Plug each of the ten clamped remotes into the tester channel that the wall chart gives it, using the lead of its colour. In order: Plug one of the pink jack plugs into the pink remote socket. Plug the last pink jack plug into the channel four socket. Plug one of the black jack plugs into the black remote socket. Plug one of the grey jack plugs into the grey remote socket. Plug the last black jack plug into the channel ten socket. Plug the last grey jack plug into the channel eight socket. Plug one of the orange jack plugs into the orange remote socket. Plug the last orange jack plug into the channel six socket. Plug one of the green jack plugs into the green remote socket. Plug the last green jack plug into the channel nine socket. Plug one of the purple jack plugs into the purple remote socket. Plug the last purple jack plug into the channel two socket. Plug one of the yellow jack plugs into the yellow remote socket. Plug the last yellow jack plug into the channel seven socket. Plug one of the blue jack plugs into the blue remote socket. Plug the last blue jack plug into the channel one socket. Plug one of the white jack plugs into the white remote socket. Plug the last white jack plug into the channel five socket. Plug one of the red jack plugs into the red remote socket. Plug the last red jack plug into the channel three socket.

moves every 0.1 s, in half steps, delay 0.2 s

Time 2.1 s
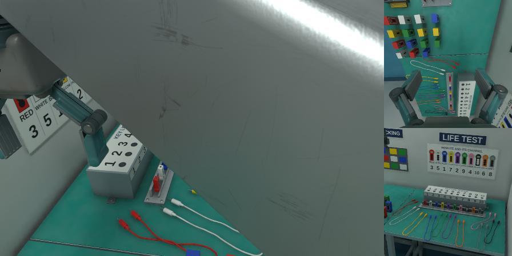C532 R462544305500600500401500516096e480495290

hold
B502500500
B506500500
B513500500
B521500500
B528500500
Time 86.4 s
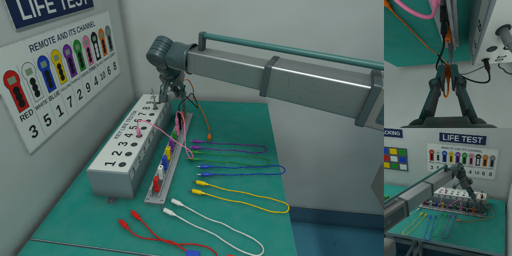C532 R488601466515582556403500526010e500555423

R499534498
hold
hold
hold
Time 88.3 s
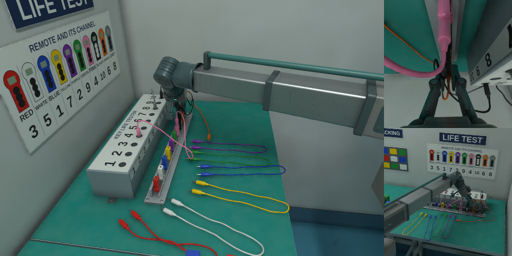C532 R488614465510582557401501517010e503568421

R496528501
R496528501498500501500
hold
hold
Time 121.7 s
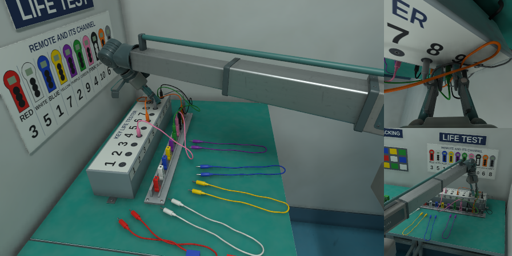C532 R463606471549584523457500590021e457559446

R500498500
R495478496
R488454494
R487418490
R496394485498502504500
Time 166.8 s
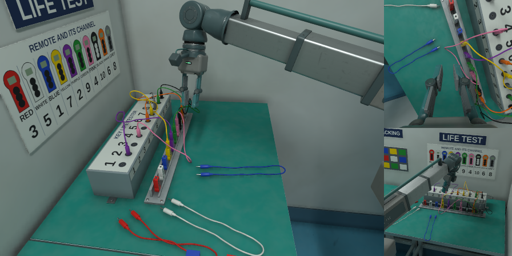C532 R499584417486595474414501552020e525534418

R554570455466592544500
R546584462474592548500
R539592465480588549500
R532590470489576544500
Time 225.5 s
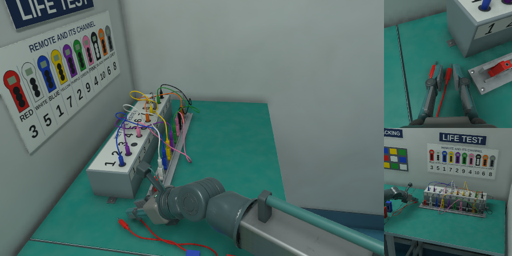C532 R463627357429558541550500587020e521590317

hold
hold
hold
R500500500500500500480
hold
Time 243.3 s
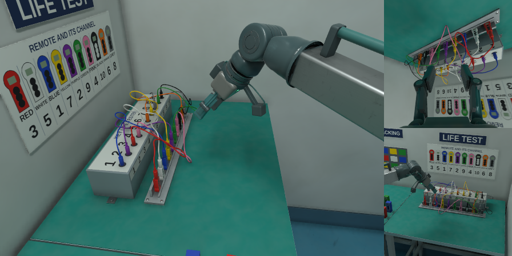C532 R511579397454581537437500423050e548538355

hold
hold
hold
hold
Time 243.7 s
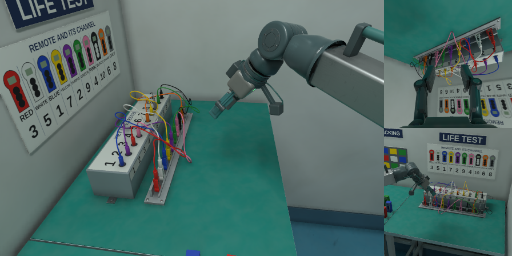C532 R518579396454581537437499423050e557537354

hold
hold
hold
hold
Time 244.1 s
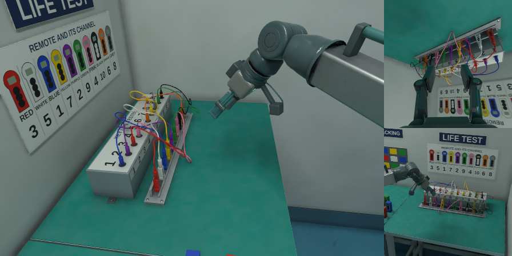C532 R518579396455581537437500423050e556537354

hold
hold
hold
hold
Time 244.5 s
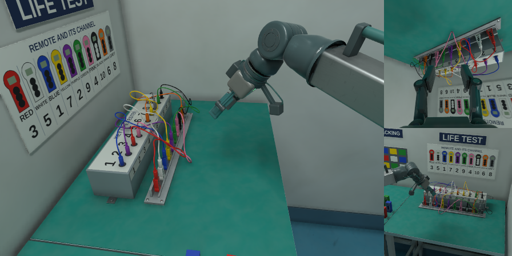C532 R518579396455581537437500423050e556537354

done
